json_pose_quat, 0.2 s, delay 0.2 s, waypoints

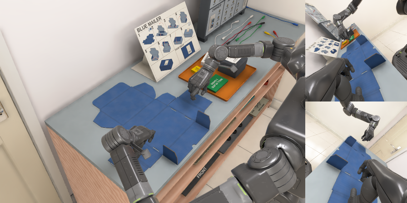R 446 -116 82, 1 14 -99, 11 98 14, 27, tips 17 17 107, 16 76 108, 6 44 74, -10 41 66, -22 39 60. L 451 252 82, 1 -15 -99, -7 99 -15, 28, tips 16 -17 107, 16 -77 108, 6 -44 75, -10 -40 66, -22 -39 60. Base. Camera 28 738 952, 45 -56 -69, -78 -63 0
{"right": {"position": [0.446, -0.116, 0.082], "rotation": [0.002, 0.053, 0.996, 0.072], "gripper": 0.027, "thumb": [0.017, 0.017, 0.107], "index": [0.016, 0.076, 0.108], "middle": [0.006, 0.044, 0.074], "ring": [-0.010, 0.041, 0.066], "little": [-0.022, 0.039, 0.060]}, "left": {"position": [0.451, 0.252, 0.082], "rotation": [0.002, -0.036, 0.997, -0.073], "gripper": 0.028, "thumb": [0.016, -0.017, 0.107], "index": [0.016, -0.077, 0.108], "middle": [0.006, -0.044, 0.075], "ring": [-0.010, -0.040, 0.066], "little": [-0.022, -0.039, 0.060]}, "base": [0.000, 0.000, 0.000]}

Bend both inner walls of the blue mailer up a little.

{"right": {"position": [0.469, -0.159, 0.060], "rotation": [0.005, 0.052, 0.996, 0.068], "gripper": 0.029, "middle": [0.006, 0.044, 0.075], "little": [-0.021, 0.039, 0.060]}, "left": {"position": [0.476, 0.294, 0.060], "rotation": [0.002, -0.039, 0.997, -0.069], "gripper": 0.029, "thumb": [0.016, -0.017, 0.106], "index": [0.016, -0.076, 0.108], "middle": [0.006, -0.043, 0.075]}, "base": [0.001, 0.000, 0.000]}
